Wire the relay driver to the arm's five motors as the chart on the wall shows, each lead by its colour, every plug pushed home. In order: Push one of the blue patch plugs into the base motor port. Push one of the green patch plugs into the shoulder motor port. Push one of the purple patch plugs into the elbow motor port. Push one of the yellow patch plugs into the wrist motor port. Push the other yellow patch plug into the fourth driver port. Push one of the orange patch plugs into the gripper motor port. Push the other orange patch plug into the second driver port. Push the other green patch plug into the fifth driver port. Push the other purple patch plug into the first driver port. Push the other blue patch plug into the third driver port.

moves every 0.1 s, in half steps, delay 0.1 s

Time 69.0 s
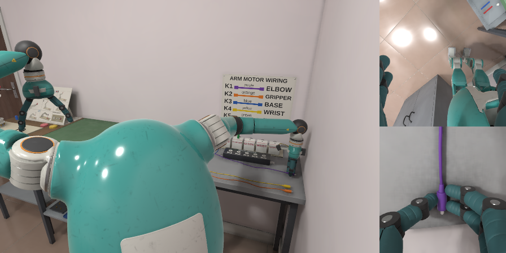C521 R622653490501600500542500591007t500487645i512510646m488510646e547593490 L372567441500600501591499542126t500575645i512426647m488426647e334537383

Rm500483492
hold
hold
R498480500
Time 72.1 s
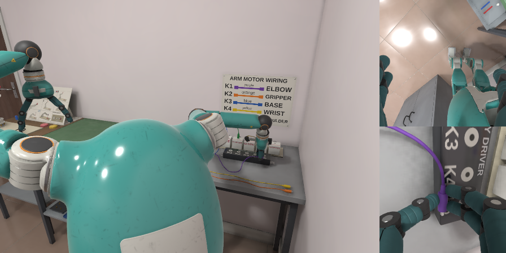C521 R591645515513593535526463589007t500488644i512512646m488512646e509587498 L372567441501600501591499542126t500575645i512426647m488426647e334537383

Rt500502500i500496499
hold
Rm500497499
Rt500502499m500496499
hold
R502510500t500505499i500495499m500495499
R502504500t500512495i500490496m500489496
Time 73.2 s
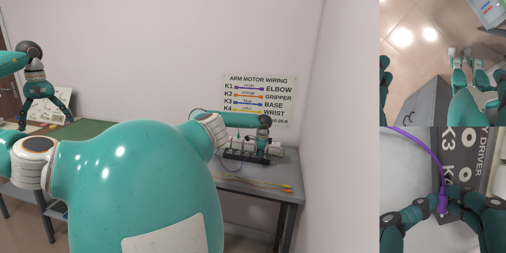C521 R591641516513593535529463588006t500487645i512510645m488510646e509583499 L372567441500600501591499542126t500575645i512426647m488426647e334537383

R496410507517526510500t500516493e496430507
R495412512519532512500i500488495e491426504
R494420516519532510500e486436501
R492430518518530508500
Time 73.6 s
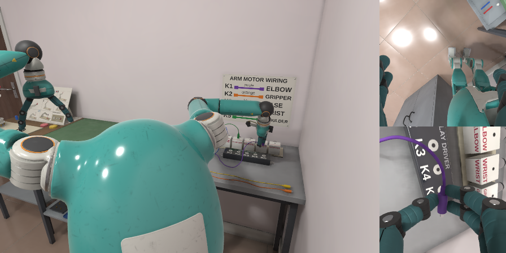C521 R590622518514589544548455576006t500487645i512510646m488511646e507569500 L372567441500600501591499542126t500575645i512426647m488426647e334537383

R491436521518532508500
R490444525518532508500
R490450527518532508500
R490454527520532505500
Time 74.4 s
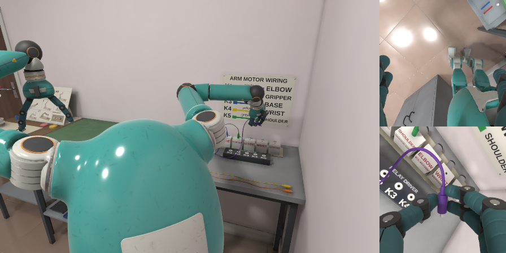C521 R587600529530576558578446530006t500487645i512510646m488511646e493557497 L372567441500600501591499542126t500575645i512426647m488426647e334537383

R493478531523530503500e460492487
R494484532525530502500
R494488532525528502500
R494496532527526502500
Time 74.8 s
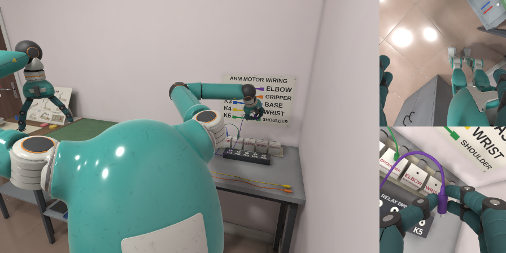C521 R585595536542566563583445502006t500487645i512510646m488511646e485557494 L372567441500600501591499542126t500575645i512426647m488426647e334537383

R496502534529524501500
R498510533531520501500
R500514535535516502500
R504524532535510502500
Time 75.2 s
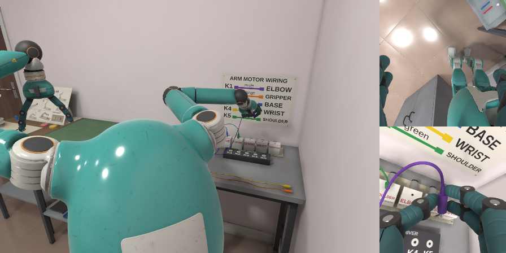C521 R585595542551554567583448480006t500487645i512510646m488511646e481561493 L372567441500600501591499542126t500575645i512426647m488426647e334537383

R503530530538506503500
R505538528538500505500t500517491i500487494m500487494
R505542528538496505500t500516492i500488495m500488495
R508548525536494506500t500517491m500487494
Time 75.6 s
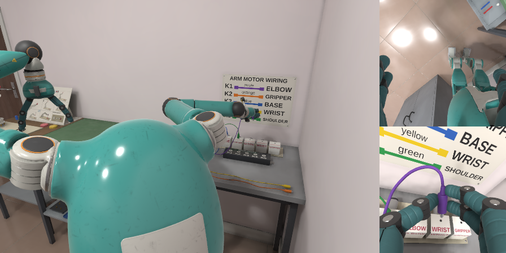C521 R585602550552534579584460462006t500487645i512510646m488511646e482579493 L372567441500600501591499542126t500575645i512426647m488426647e334537383

R508552523537490507500t500516493m500487495e530578497
R508558523537488509500
R509560520535488510500
R509570518534486512500t500517491i500487494m500486494
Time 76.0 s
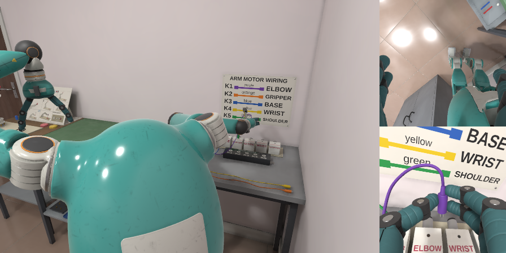C521 R587614555544515588588477460006t500487645i512510646m488511646e489596492 L372567441500600501591499542126t500575645i512426647m488426647e334537383

R509572518532486513500t500516493i500488495m500487495e548570486
R507570513525488510500e542556488
R506556507516494506500e529552483
R502534501t500516492e512536483
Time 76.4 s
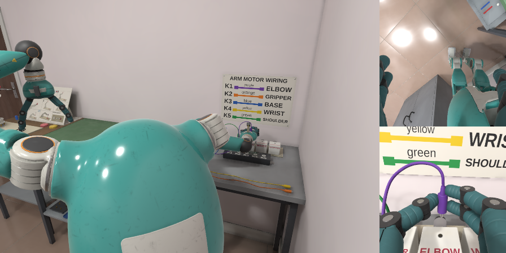C521 R588628559535499593593492465006t500487645i512510646m488510646e497609488 L372567441500600501591499542126t500575645i512426647m488426647e334538383

hold
R498500500
hold
hold
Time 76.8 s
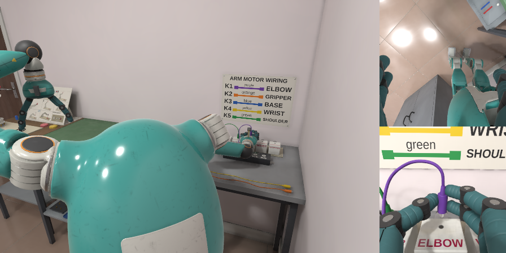C521 R588631559535498594593493465006t500487645i512510646m488511646e498611487 L372567441500600501591499542126t500575645i512426647m488426647e334537383

hold
R500504498499498496500
R499510496497496495500
R500516498
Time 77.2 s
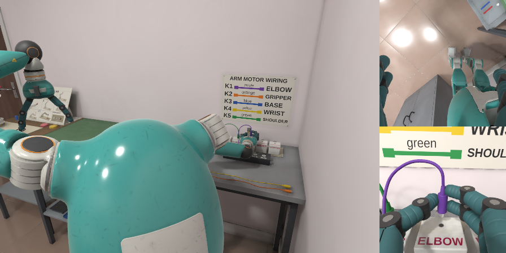C521 R588632559534499594594491466006t500487645i512510646m488511646e498612487 L372567441500600501591499542126t500575645i512426647m488426647e334537383

R500516500
R500514500
R498512500
R500514500
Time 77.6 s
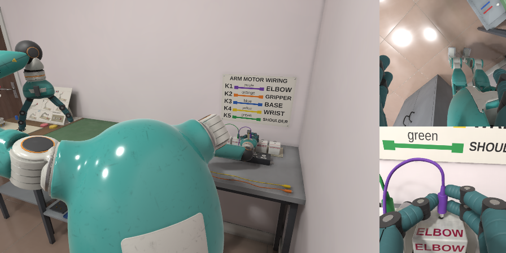C521 R588635559533499594594490467006t500487645i512510646m488510646e499614486 L372567441500600501591499542126t500575645i512426647m488426647e334537383

R500518498e502518489
R500520498t500519491i500485494m500485494e501524485
R500524500t500521489i500483492m500483492e501524485
R500526500t500523487i500481491m500482491
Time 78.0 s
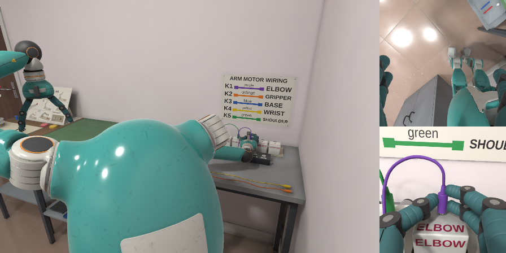C521 R588636559533498594594490466006t500488645i512511646m488510646e499617484 L372567441501600501591499542126t500575645i512426647m488426647e334537383

R500528500
Rt500523488
hold
hold
R502510500t500517492i500486494m500486494
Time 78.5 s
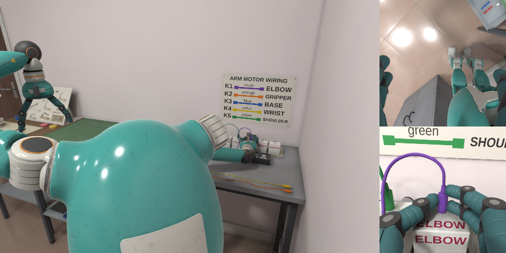C521 R588637559533497594594490467006t500488644i512510646m488510646e499618483 L372567440501600501591499542126t500575645i512426647m488426647e334537383

R502500500t500506497i500495498m500495498
Rt500499500i500501500m500501500
R499500496t500498500i500502500m500502500
R489500472t500498500i500504500m500504500
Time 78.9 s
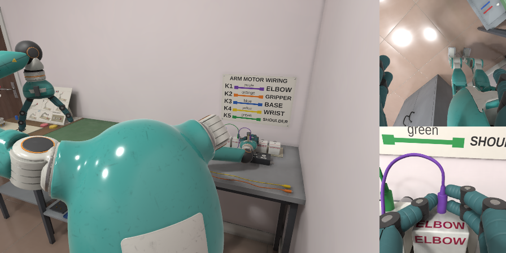C521 R588637558533499594594490467010t500485645i512512646m488512647e499618483 L372567441500600501591499542126t500575645i512426647m488426647e334538383

R482500451496502499500t500497500i500504500m500504500
R482492453484506496500t500496500i500506500m500507500
R488486468474512494500m500506500e456470505
R494482475468514495500t500497500m500504500e458456514
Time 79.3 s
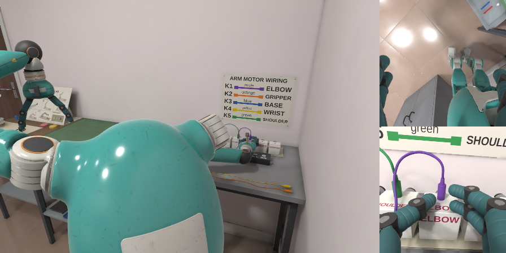C521 R585636549538508592592484464019t500482645i512517646m488518647e490616482 L372567441500600501591499542126t500575645i512426647m488426647e334537383

R498484476464514496500m500501500e463452515
R498484474464514496500e467450516
R497482472464512496500e471444517
R499484469463510499500e478440520
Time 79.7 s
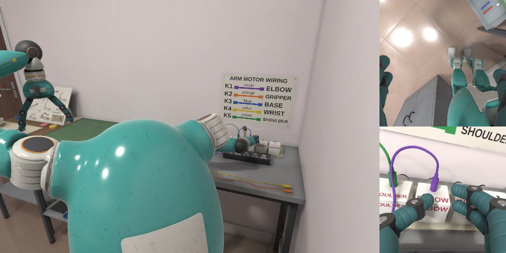C521 R584633544547529583587472461022t500480645i512518646m488519647e483606485 L372567441500600501591499542126t500575645i512426647m488426647e334537383

R503484468463510499500e484438520
R504486466461508501500
R504486464462506503500
R505486462462502505500
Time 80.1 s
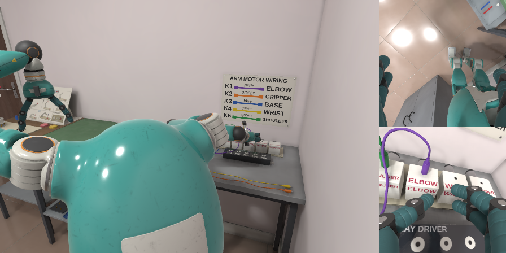C521 R585630536552550569585461465022t500480645i512518646m488519647e481593489 L372567441500600501591499542126t500575645i512426647m488426647e334537383

R507486459462498505500
R510488456462494505500
R511490454463492507500
R513490453465488509500
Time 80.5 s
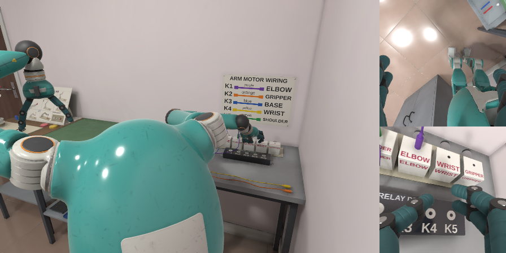C521 R587628526548569554587456479022t500480645i512518646m488519647e484583493 L372567441500600501591499542126t500575645i512426647m488426647e334537383

R513492452467484508500e542470519
R515494451467480508500
R515494453469478508500
R517498451473476509500
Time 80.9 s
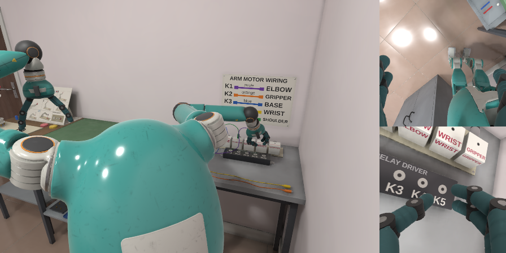C521 R590626516537583541591459502022t500480645i512519646m488519647e494578497 L372567441500600501591499542126t500575645i512426647m488426647e334537383

R517500451475472508500
R517500451475470508500
R517502451477470508500
R519504450479470507500
